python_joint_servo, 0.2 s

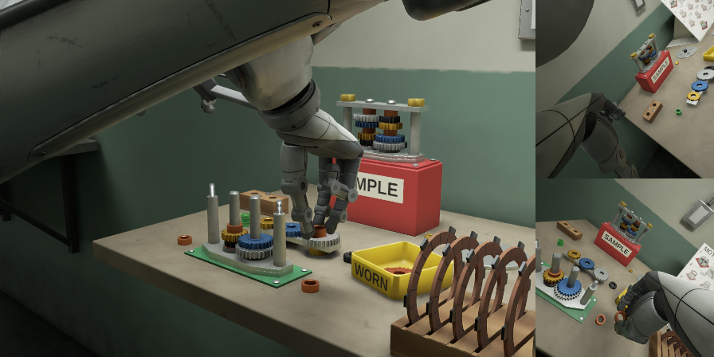R joints 108 46 -84 107 -102 64 -111, 549 33 94, 0 0 -100, 92 39 0, 15, tips 16 35 134, 26 66 135, 7 66 135, -11 46 60. L joints 18 85 21 125 84 -95 37, 500 479 189, 0 0 -100, -100 0 0, 104, tips 9 10 133, 25 -112 135, 6 -113 135, -11 -113 131. Torso joints 506. Camera 236 -559 303, 38 90 -23, 92 -39 -1
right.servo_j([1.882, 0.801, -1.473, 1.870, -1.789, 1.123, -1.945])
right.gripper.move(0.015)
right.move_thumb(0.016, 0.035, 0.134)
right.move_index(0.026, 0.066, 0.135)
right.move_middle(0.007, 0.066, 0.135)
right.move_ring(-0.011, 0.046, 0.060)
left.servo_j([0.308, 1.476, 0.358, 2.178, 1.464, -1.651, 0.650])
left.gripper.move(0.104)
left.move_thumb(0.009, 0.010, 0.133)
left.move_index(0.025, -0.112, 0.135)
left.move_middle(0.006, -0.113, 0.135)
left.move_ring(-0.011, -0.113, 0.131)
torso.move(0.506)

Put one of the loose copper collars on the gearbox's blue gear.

right.servo_j([1.944, 0.732, -1.435, 1.803, -1.724, 1.175, -1.948])
right.gripper.move(0.000)
right.move_thumb(0.016, 0.044, 0.131)
right.move_index(0.025, 0.062, 0.134)
right.move_middle(0.007, 0.062, 0.133)
right.move_ring(-0.011, 0.046, 0.061)
